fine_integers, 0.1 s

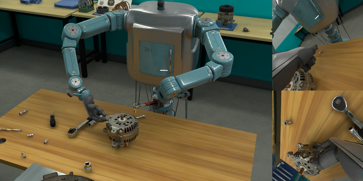R 567 -101 128, 21 98 -1, 1 -1 -100, 7, tips 25 33 124, 26 60 125, 4 50 121. L 482 135 143, 3 -2 -100, 70 72 0, 0, tips 54 -100 78, 23 -43 56, 5 -41 54. Base. Camera 1671 512 958, -81 -33 -48, -37 93 -1
56671,-10107,12792,-15737,1582,-1731,667,2475,3307,12368,2571,5959,12542,414,4991,12111,48211,13531,14298,11709,28761,-185,0,5444,-9962,7791,2345,-4320,5560,462,-4069,5424,0,0,0

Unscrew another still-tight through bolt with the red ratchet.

56278,-11555,12794,-15721,1581,-1744,1953,2078,2560,12420,2470,6762,12544,414,6246,12361,47258,11998,13781,9331,29373,-1137,0,5435,-9959,7797,2345,-4777,5489,465,-4567,5229,14,-21,-5
